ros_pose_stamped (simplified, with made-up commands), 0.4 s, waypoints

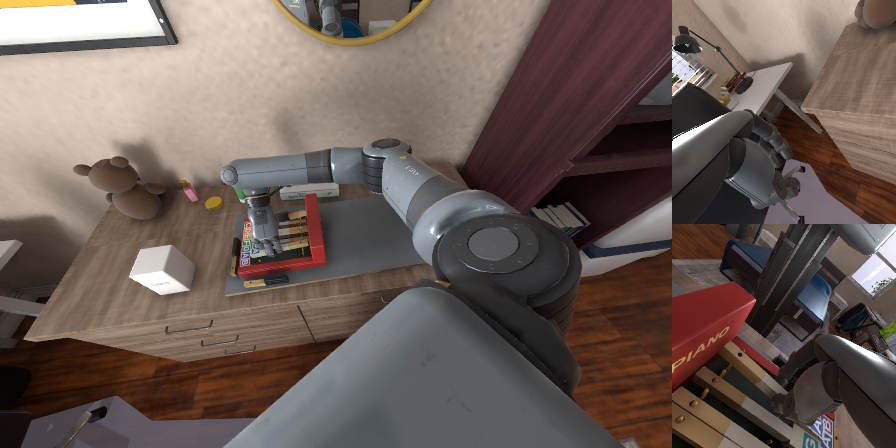R 506 -149 77, -5 1 -100, -89 45 5, 7, tips 17 36 123, 25 60 124, 6 59 124, -14 42 56. L 438 454 176, 2 -1 -100, -90 -43 -1, 23, tips 17 -27 124, 25 -67 125, 6 -67 125, -14 -68 121. Base. Head -38 52. Camera 110 -81 648, 49 -36 -79, -61 -79 -2
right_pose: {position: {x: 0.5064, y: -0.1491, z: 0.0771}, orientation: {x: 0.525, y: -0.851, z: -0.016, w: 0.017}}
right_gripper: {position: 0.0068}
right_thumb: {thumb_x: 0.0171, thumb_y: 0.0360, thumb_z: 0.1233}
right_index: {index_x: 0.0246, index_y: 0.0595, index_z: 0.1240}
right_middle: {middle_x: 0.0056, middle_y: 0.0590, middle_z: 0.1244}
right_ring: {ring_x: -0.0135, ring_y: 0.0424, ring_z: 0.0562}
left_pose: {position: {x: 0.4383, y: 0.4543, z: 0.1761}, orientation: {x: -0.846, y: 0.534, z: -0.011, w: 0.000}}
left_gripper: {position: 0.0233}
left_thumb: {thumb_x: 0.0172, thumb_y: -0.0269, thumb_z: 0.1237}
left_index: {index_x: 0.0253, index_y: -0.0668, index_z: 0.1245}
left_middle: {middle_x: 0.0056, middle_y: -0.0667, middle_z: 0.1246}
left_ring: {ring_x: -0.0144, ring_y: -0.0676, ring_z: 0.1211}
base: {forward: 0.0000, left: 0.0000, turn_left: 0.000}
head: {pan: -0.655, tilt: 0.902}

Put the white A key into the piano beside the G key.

right_pose: {position: {x: 0.5062, y: -0.1490, z: 0.0931}, orientation: {x: 0.526, y: -0.850, z: -0.021, w: 0.017}}
right_gripper: {position: 0.0000}
right_thumb: {thumb_x: 0.0203, thumb_y: 0.0571, thumb_z: 0.1152}
right_index: {index_x: 0.0237, index_y: 0.0479, index_z: 0.1205}
right_middle: {middle_x: 0.0056, middle_y: 0.0485, middle_z: 0.1194}
right_ring: {ring_x: -0.0134, ring_y: 0.0424, ring_z: 0.0562}
left_pose: {position: {x: 0.4386, y: 0.4540, z: 0.1764}, orientation: {x: -0.846, y: 0.534, z: -0.011, w: 0.000}}
left_gripper: {position: 0.0235}
left_thumb: {thumb_x: 0.0172, thumb_y: -0.0266, thumb_z: 0.1237}
left_index: {index_x: 0.0254, index_y: -0.0665, index_z: 0.1249}
left_middle: {middle_x: 0.0056, middle_y: -0.0668, middle_z: 0.1247}
left_ring: {ring_x: -0.0149, ring_y: -0.0680, ring_z: 0.1212}
base: {forward: 0.0000, left: 0.0001, turn_left: 0.000}
